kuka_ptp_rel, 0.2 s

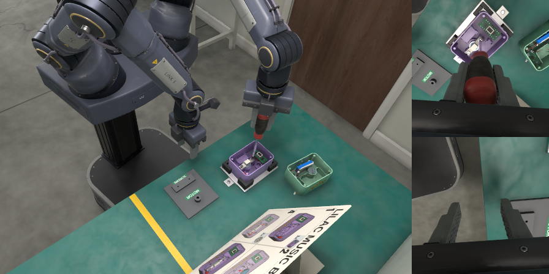R joints -10 51 8 118 -59 30 -9, 371 -85 850, 0 0 -100, 99 -17 0, 50. L joints -42 56 -33 75 9 62 134, 535 16 1004, 0 1 -100, 88 48 0, 29. Torso joints 580. Base. Camera 769 -506 1624, -39 49 -78, 75 66 4

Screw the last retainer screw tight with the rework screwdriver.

L: PTP_REL {A1 3.31, A2 -1.47, A3 6.04, A4 0.04, A5 -5.52, A6 -0.37, A7 -22.23}
L: GRIP(0.2)
